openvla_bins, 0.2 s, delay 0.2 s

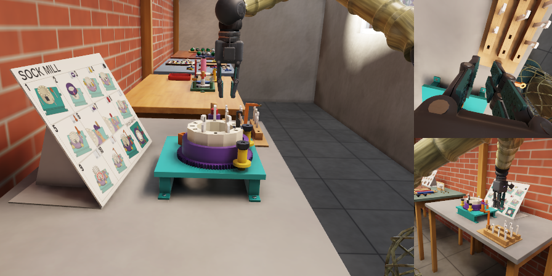R 61 -143 1076, -3 96 29, 100 3 0, 23. Base. Camera 346, 3 -95 -30

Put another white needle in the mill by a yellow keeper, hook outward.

129 138 142 128 129 128 53 128 128 128
